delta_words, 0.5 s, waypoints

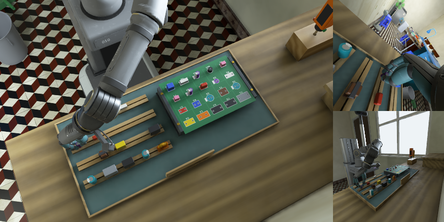R -236 756 215, 0 100 1, -98 0 -21, 4, tips 13 31 104, 21 46 105, 5 48 105. Base. Camera 796, 0 92 38, 100 -1 0

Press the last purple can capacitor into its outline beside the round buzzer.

R right 44 up 34 away 21 ccw 19 close 4t501512496i498494498m500494498 B500500500
